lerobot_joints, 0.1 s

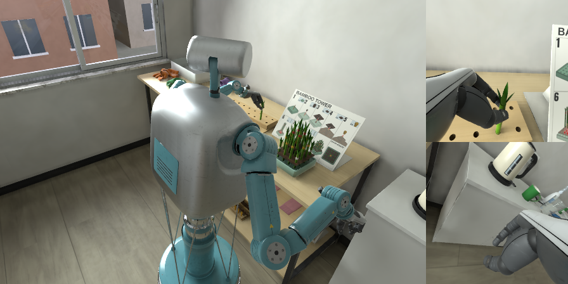R joints -26 37 36 129 29 -77 34, 324 -500 59, 0 0 -100, 82 -57 0, 13, tips 15 27 124, 15 67 125, 7 44 74. L joints 50 35 -20 66 68 -52 25, 675 304 129, 19 -68 -71, -96 -27 0, 1, tips 15 -35 124, 16 -56 125, 7 -44 64. Torso joints 295. Base. Camera -452 -688 879, 50 65 -57, 81 -59 2
{"right_j1.pos": -26.0, "right_j2.pos": 36.7, "right_j3.pos": 36.1, "right_j4.pos": 129.3, "right_j5.pos": 28.7, "right_j6.pos": -77.1, "right_j7.pos": 34.4, "right_grip.pos": 13, "right_thumb_x.pos": 15.3, "right_thumb_y.pos": 27.4, "right_thumb_z.pos": 123.8, "right_index_x.pos": 14.9, "right_index_y.pos": 66.7, "right_index_z.pos": 125.4, "right_middle_x.pos": 6.5, "right_middle_y.pos": 43.7, "right_middle_z.pos": 73.9, "left_j1.pos": 49.5, "left_j2.pos": 35.2, "left_j3.pos": -19.9, "left_j4.pos": 66.2, "left_j5.pos": 67.7, "left_j6.pos": -52.0, "left_j7.pos": 25.4, "left_grip.pos": 1, "left_thumb_x.pos": 14.7, "left_thumb_y.pos": -34.6, "left_thumb_z.pos": 124.2, "left_index_x.pos": 16.2, "left_index_y.pos": -56.5, "left_index_z.pos": 125.4, "left_middle_x.pos": 6.7, "left_middle_y.pos": -43.8, "left_middle_z.pos": 64.5, "t1.pos": 295.2, "forward.pos": 0.0, "left.pos": 0.0, "turn_left.pos": 0.0}

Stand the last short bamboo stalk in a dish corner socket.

{"right_j1.pos": -26.0, "right_j2.pos": 36.7, "right_j3.pos": 36.1, "right_j4.pos": 129.2, "right_j5.pos": 28.8, "right_j6.pos": -77.1, "right_j7.pos": 34.4, "right_grip.pos": 14, "right_thumb_x.pos": 15.4, "right_thumb_y.pos": 27.3, "right_thumb_z.pos": 123.8, "right_index_x.pos": 14.9, "right_index_y.pos": 66.8, "right_index_z.pos": 125.5, "right_middle_x.pos": 6.4, "right_middle_y.pos": 43.9, "right_middle_z.pos": 73.4, "left_j1.pos": 52.0, "left_j2.pos": 36.0, "left_j3.pos": -20.4, "left_j4.pos": 70.4, "left_j5.pos": 67.4, "left_j6.pos": -56.5, "left_j7.pos": 28.6, "left_grip.pos": 0, "left_thumb_x.pos": 16.0, "left_thumb_y.pos": -45.7, "left_thumb_z.pos": 120.9, "left_index_x.pos": 17.8, "left_index_y.pos": -46.4, "left_index_z.pos": 122.1, "left_middle_x.pos": 6.7, "left_middle_y.pos": -43.8, "left_middle_z.pos": 63.2, "t1.pos": 295.2, "forward.pos": 0.0, "left.pos": 0.1, "turn_left.pos": 0.0}
